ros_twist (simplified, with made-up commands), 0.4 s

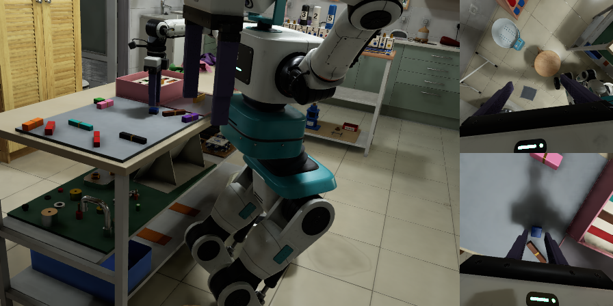R 267 -415 60, 0 0 -100, -50 -87 0, 45. L 405 472 324, 0 0 -100, 0 -100 0, 128. Base. Camera 629 1069 508, -39 -84 -38, -92 38 10

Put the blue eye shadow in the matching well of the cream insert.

right_twist: {linear: {x: 0.001, y: 0.001, z: -0.021}, angular: {x: -0.02, y: 0.01, z: 0.02}}
right_gripper: {position: 0.045}
left_twist: {linear: {x: 0.000, y: 0.000, z: 0.000}, angular: {x: 0.00, y: 0.00, z: 0.00}}
left_gripper: {position: 0.128}
cmd_vel: {linear: {x: 0.000, y: 0.000}, angular: {z: 0.000}}
